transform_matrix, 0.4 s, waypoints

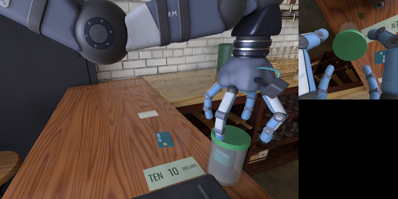R 520 -172 154, 0 0 -100, -20 98 0, 104, tips 0 -60 146, 58 0 147, 0 61 147, -60 0 146. Base. Camera 219 -352 345, 40 83 -39, 89 -45 -4
matrix: -0.980 -0.199 0.000 0.520 -0.199 0.980 -0.002 -0.172 0.001 -0.002 -1.000 0.154; gripper: 0.104; thumb: 0.000 -0.060 0.146; index: 0.058 0.000 0.147; middle: 0.000 0.061 0.147; ring: -0.060 0.000 0.146
base: 0.000 0.000 0.000

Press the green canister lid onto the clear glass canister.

matrix: -0.980 -0.199 -0.003 0.542 -0.199 0.980 -0.001 -0.179 0.003 -0.001 -1.000 0.226; gripper: 0.126; thumb: 0.000 -0.071 0.147; index: 0.070 0.000 0.147; middle: 0.000 0.070 0.147; ring: -0.070 0.000 0.146
